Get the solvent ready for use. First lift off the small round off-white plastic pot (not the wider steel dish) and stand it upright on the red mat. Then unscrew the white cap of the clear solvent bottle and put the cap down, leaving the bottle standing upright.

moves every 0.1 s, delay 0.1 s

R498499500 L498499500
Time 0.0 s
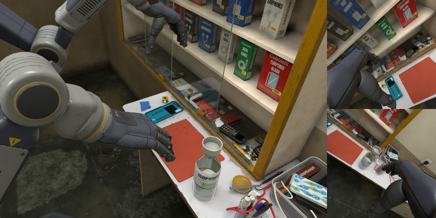C539 R485591324500600500587500549096t515488623i521606624m504606625r487607622l472604602e426596273 L502578417500600500413500451096t515512623i521394624m504394625r487393622l472396602e419577413

R498501500 L498501500
R499505500e501505500 L499505500e500505500
R499511501e502511499 L499511501e501511500
R499516501e503517499 L498516501e501517500
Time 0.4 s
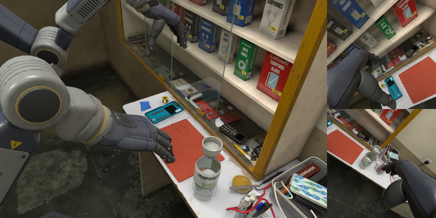C539 R485592324500600500587500549096t515488623i521606624m504606625r487607622l472604602e426597273 L501579416500600500413500451096t515512623i521394624m504394625r487393622l472396602e419578413

R499520500e500521500 L498520500e500520500
R498524500e495523503 L499524500e498523500
R498523500e495523504 L499523501e498522500
R498520500e499521502 L498520501e499520500
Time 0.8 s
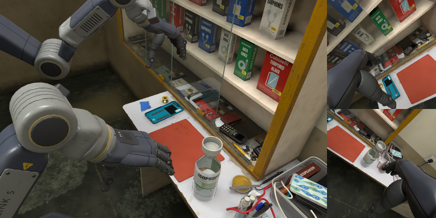C539 R485603324500600500587500549096t515488623i521606624m504606625r487607622l472604602e425606274 L502590416500600500413500451096t515512623i521394624m504394625r487393622l472396602e419587413

R498519501e501519499 L498519501e500520501
R499520501e501520499 L498519500e500520501
R499520500e501520500 L499520500e500520500
R498518500e502519499 L499519500e501519500
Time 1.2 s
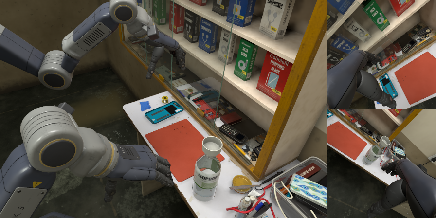C539 R485612324500600500587500549096t515488623i521606624m504606625r487607622l472604602e424615274 L501599417500600500413500451096t515512623i521394624m504394625r487393622l472396602e419596413

R498518500e501519499 L498519500e500519500
R499518500e502519499 L498517500e501519500
R499519500e502520499 L499518501e501519500
R499521501e500521501 L499520501e500521500
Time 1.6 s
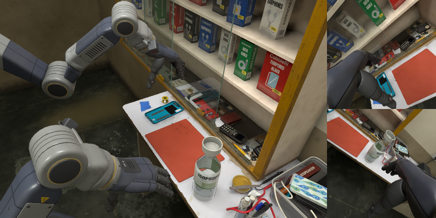C539 R485619324500600500587500549096t515488623i521606624m504606625r487607622l472604602e424624274 L501607416500600500413500451096t515512623i521394624m504394625r487393622l472396602e419605413

R498520501e500520501 L498521500e500521500
R498518500e502519499 L498519500e500519500
R499518500e502519498 L499518500e501519500
R499519500e502519499 L499518500e501519500
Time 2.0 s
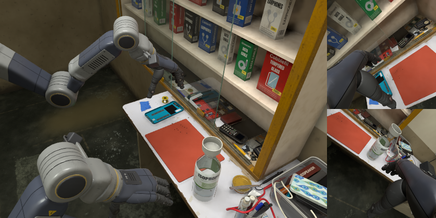C539 R485628324500600500587500549096t515488623i521606624m504606625r487607622l472604602e424633274 L501616417500600500413500451096t515512623i521394624m504394625r487393622l472396602e419614413

R499520500e501520500 L499519501e500520501
R498518501e503519498 L498518501e501519501
R498513501e508516495 L498514500e503517500
R499507500e507510496 L499508500e503511500
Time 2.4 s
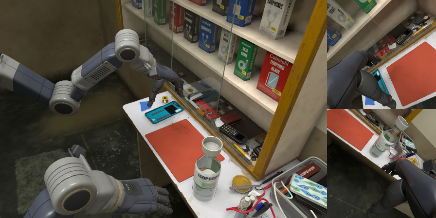C539 R485638324500600500587500549096t515488623i521606624m504606625r487607622l472604602e425642274 L501626417500600500413500451096t515512623i521394624m504394625r487393622l472396602e419623413

R499503500e503504498
hold
hold
R500498501t500501500i500499500m500499500r500499500 L498500501
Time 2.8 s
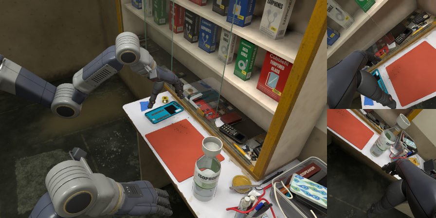C539 R485639324500600500587500549096t515488623i521606624m504606625r487607622l472604602e427644272 L501627417500600500413500451096t515512623i521394624m504394625r487393622l472396602e420626413

R505492504t500505501i500495501m500495500r500495500l500497502 L495496502500504500500
R510485509500501500500t500504501i500494501 L492492504500508500500
R515477513t500506501i500494501m500495500r500495500l500497502 L489488506500511500500
R519472517500501500500m500495500r500496500l500496502 L487486508500513500500
